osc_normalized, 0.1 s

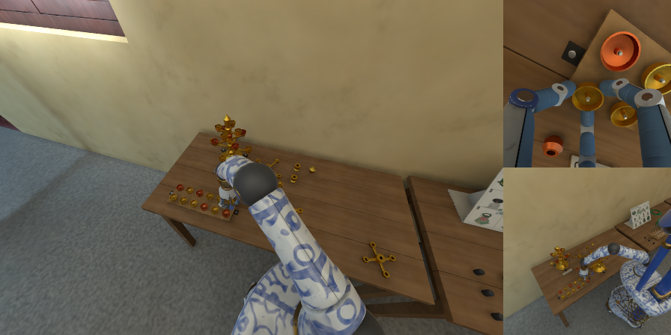R 345 467 32, 0 0 -100, -16 99 0, 33, tips 0 -24 147, 22 13 146, -21 12 147. Base. Camera 8 185 828, 57 28 -78, 44 -90 0

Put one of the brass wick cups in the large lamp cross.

[0.000, 0.001, 0.006, 0.000, 0.000, 0.000, 0.75, 0.000, 0.000, 0.000, 0.000, 0.000, 0.000, 0.000, 0.000, 0.000, 0.000, 0.000, 0.000]
